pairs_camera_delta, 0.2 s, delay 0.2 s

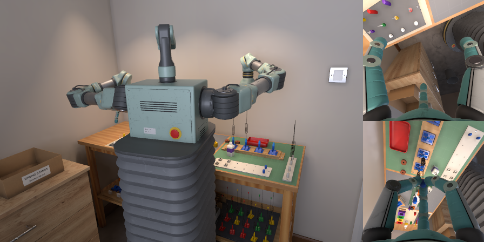R 382 -103 1428, 5 95 29, -66 25 -70, 7, tips 0 -12 146, 9 5 146, -10 6 145. L -318 -18 1486, 5 95 29, 93 7 -37, 142, tips 0 82 147, 71 -41 147, -71 -41 147. Base. Camera 1446, -5 -95 -30

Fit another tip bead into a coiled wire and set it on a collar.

R: position x=+2 y=+12 z=+4 grip=-7 thumb thumb_x=+0 thumb_y=+9 thumb_z=-4 index index_x=-10 index_y=-7 index_z=-6 middle middle_x=+9 middle_y=-5 middle_z=-5 | L: position x=+0 y=+0 z=+0 rotation rx=+0.0 ry=+0.0 rz=+0.1 | base forward=+0 left=+0 turn_left=+0.0
